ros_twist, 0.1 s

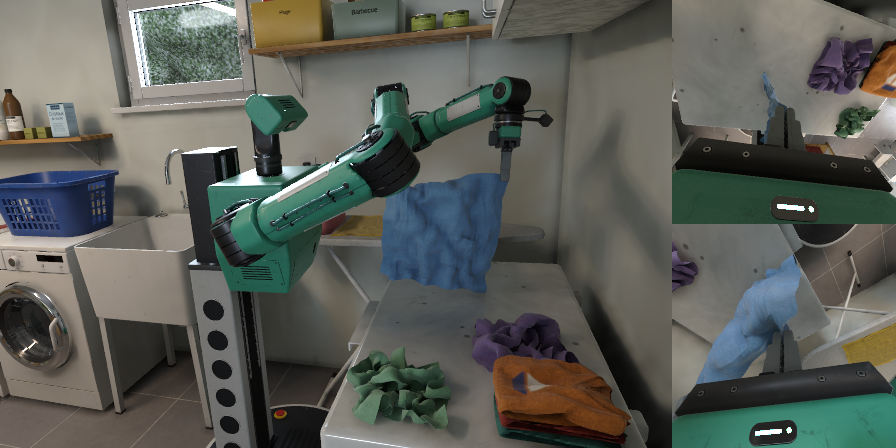R 409 48 340, 8 20 -98, -89 46 2, 2. L 667 56 336, -6 -17 -98, 1 -99 17, 2. Base. Camera 538 -1163 551, -25 93 -26, 97 24 -6

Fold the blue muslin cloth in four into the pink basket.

right_twist: {linear: {x: 0.045, y: -0.098, z: 0.015}, angular: {x: 0.00, y: 0.00, z: 0.00}}
right_gripper: {position: 0.002}
left_twist: {linear: {x: 0.061, y: -0.100, z: 0.003}, angular: {x: 0.00, y: 0.00, z: 0.00}}
left_gripper: {position: 0.005}
cmd_vel: {linear: {x: 0.000, y: 0.000}, angular: {z: 0.00}}
